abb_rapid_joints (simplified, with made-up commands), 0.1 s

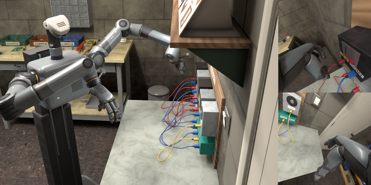R joints 80 59 -49 113 -113 95 -114, 502 -50 341, 0 0 -100, 100 0 0, 96, tips 17 -13 122, 29 106 123, 6 107 125, -18 107 121. L joints 23 124 -52 85 -98 68 -61, 360 729 244, 23 18 -96, 56 -83 -3, 13, tips 17 -26 107, 26 -67 109, 6 -44 75, -13 -40 67. Torso joints 704. Base. Camera 1384 -764 1002, -62 64 -45, 73 68 -3
T_ROB_R: MoveAbsJ [80.0,58.6,-48.7,112.6,-112.7,95.0,-114.2], v10, fine, tool0;
T_ROB_R: g_MoveTo 96.0;
T_ROB_R: Set_thumb [16.8,-12.7,121.9];
T_ROB_R: Set_index [29.1,106.0,123.5];
T_ROB_R: Set_middle [5.6,107.0,124.6];
T_ROB_R: Set_ring [-18.0,106.8,121.1];
T_ROB_L: MoveAbsJ [23.4,124.1,-52.4,85.1,-97.7,67.6,-61.1], v10, fine, tool0;
T_ROB_L: g_MoveTo 12.6;
T_ROB_L: Set_thumb [17.5,-26.3,107.4];
T_ROB_L: Set_index [25.8,-66.9,109.1];
T_ROB_L: Set_middle [5.6,-43.9,75.2];
T_ROB_L: Set_ring [-13.1,-40.4,66.8];
Set_torso [704.4];
Set_base [0.0,0.0,0.0];

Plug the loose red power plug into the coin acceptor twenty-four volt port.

T_ROB_R: MoveAbsJ [79.9,58.7,-48.7,112.7,-112.6,95.0,-114.3], v10, fine, tool0;
T_ROB_L: MoveAbsJ [24.6,132.4,-55.4,91.9,-93.0,66.0,-61.2], v400, fine, tool0;
T_ROB_L: g_MoveTo 13.0;
T_ROB_L: Set_thumb [17.6,-26.3,107.4];
T_ROB_L: Set_index [26.0,-66.8,109.1];
T_ROB_L: Set_middle [5.6,-43.8,74.6];
T_ROB_L: Set_ring [-13.2,-40.4,66.9];
